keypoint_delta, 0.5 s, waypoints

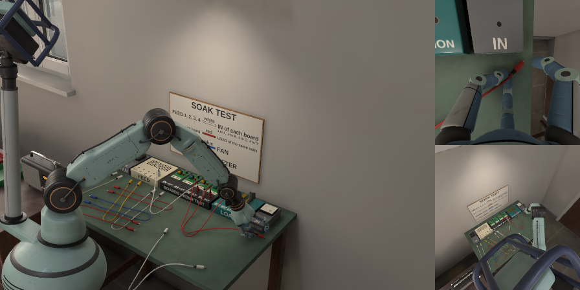R 172 1106 1451, 42 90 12, 40 -7 -91, 31, tips 0 -7 146, 47 27 147, -7 4 146. Base. Camera 1131, 1 45 89, 100 -3 0

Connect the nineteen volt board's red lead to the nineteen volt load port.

R455529526594451447573424456t500501499i499500499m502499499 B500500500
